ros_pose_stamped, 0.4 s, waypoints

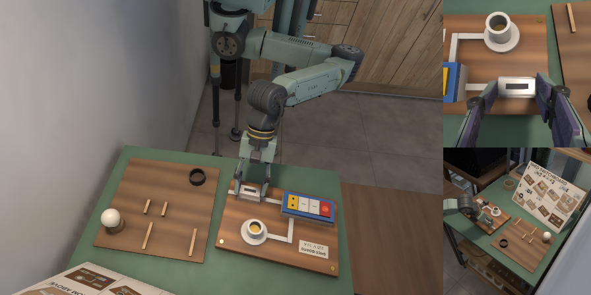R 620 273 851, 45 13 -88, 27 -96 0, 55. Base. Camera 947 376 1476, -52 -30 -80, -49 87 -1
pose: {position: {x: 0.6202, y: 0.2730, z: 0.8511}, orientation: {x: -0.961, y: -0.133, z: -0.239, w: 0.034}}
gripper: {position: 0.0549}
base: {forward: 0.0000, left: 0.0000, turn_left: 0.000}

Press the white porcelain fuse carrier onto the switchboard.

pose: {position: {x: 0.6200, y: 0.2729, z: 0.8541}, orientation: {x: -0.961, y: -0.131, z: -0.240, w: 0.032}}
gripper: {position: 0.0702}
base: {forward: 0.0001, left: -0.0001, turn_left: 0.000}
